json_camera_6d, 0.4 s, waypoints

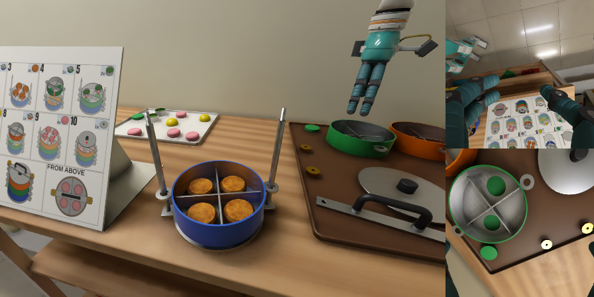R 332 -109 436, 2 87 49, -59 40 -70, 126, tips 0 -94 133, 12 92 134, -12 92 135. L -469 -78 -46, 0 86 51, -88 -24 41, 51, tips 0 35 146, 12 -34 147, -12 -34 146. Base. Head -30 30. Camera 260, 0 -87 -50
{"right": {"position": [0.332, -0.109, 0.436], "rotation": [0.804, 0.277, -0.526, -0.594, 0.403, -0.696], "gripper": 0.126, "thumb": [0.000, -0.094, 0.133], "index": [0.012, 0.092, 0.134], "middle": [-0.012, 0.092, 0.135]}, "left": {"position": [-0.469, -0.078, -0.046], "rotation": [-0.475, 0.446, -0.758, -0.880, -0.238, 0.411], "gripper": 0.051, "thumb": [0.000, 0.035, 0.146], "index": [0.012, -0.034, 0.147], "middle": [-0.012, -0.034, 0.146]}, "base": [0.000, 0.000, 0.000], "head": [-0.525, 0.525]}

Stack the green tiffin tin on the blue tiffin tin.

{"right": {"position": [0.391, -0.092, 0.483], "rotation": [0.669, 0.360, -0.650, -0.743, 0.341, -0.576], "gripper": 0.126, "thumb": [0.000, -0.093, 0.133], "index": [0.012, 0.093, 0.134], "middle": [-0.012, 0.092, 0.134]}, "left": {"position": [-0.469, -0.078, -0.046], "rotation": [-0.476, 0.445, -0.759, -0.879, -0.237, 0.413], "gripper": 0.052, "thumb": [0.000, 0.035, 0.146], "index": [0.012, -0.034, 0.147], "middle": [-0.012, -0.034, 0.147]}, "base": [0.000, 0.000, 0.000], "head": [-0.523, 0.525]}
